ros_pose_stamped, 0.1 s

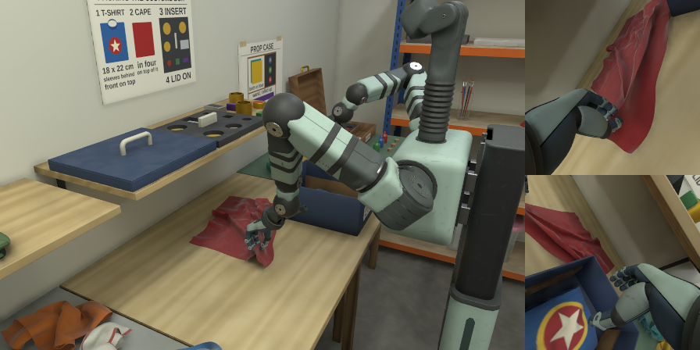R 445 -216 192, 0 0 -100, 97 26 0, 65, tips 13 1 104, 18 78 105, 3 78 105, -11 79 102. L 447 135 46, -1 0 -100, -99 16 1, 0, tips 14 -37 102, 18 -49 104, 3 -49 104, -11 -45 102. Base. Camera -39 1008 693, 44 -81 -39, -88 -48 0
right_pose: {position: {x: 0.4451, y: -0.2160, z: 0.1920}, orientation: {x: -0.610, y: -0.793, z: 0.000, w: 0.001}}
right_gripper: {position: 0.0649}
right_thumb: {thumb_x: 0.0126, thumb_y: 0.0006, thumb_z: 0.1042}
right_index: {index_x: 0.0179, index_y: 0.0781, index_z: 0.1051}
right_middle: {middle_x: 0.0030, middle_y: 0.0780, middle_z: 0.1052}
right_ring: {ring_x: -0.0107, ring_y: 0.0785, ring_z: 0.1022}
left_pose: {position: {x: 0.4475, y: 0.1346, z: 0.0456}, orientation: {x: 0.647, y: -0.762, z: -0.002, w: 0.002}}
left_gripper: {position: 0.0000}
left_thumb: {thumb_x: 0.0138, thumb_y: -0.0373, thumb_z: 0.1020}
left_index: {index_x: 0.0176, index_y: -0.0492, index_z: 0.1045}
left_middle: {middle_x: 0.0032, middle_y: -0.0486, middle_z: 0.1041}
left_ring: {ring_x: -0.0107, ring_y: -0.0453, ring_z: 0.1024}
base: {forward: 0.0000, left: 0.0000, turn_left: 0.000}

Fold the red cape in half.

right_pose: {position: {x: 0.4452, y: -0.2162, z: 0.1919}, orientation: {x: -0.610, y: -0.793, z: 0.000, w: 0.000}}
right_gripper: {position: 0.0651}
right_thumb: {thumb_x: 0.0127, thumb_y: 0.0006, thumb_z: 0.1042}
right_index: {index_x: 0.0178, index_y: 0.0783, index_z: 0.1051}
right_middle: {middle_x: 0.0030, middle_y: 0.0782, middle_z: 0.1052}
right_ring: {ring_x: -0.0106, ring_y: 0.0780, ring_z: 0.1021}
left_pose: {position: {x: 0.4366, y: 0.1638, z: 0.0463}, orientation: {x: 0.633, y: -0.774, z: -0.003, w: 0.003}}
left_thumb: {thumb_x: 0.0143, thumb_y: -0.0450, thumb_z: 0.0986}
left_index: {index_x: 0.0169, index_y: -0.0419, index_z: 0.1019}
left_middle: {middle_x: 0.0035, middle_y: -0.0466, middle_z: 0.1030}
left_ring: {ring_x: -0.0107, ring_y: -0.0457, ring_z: 0.1024}
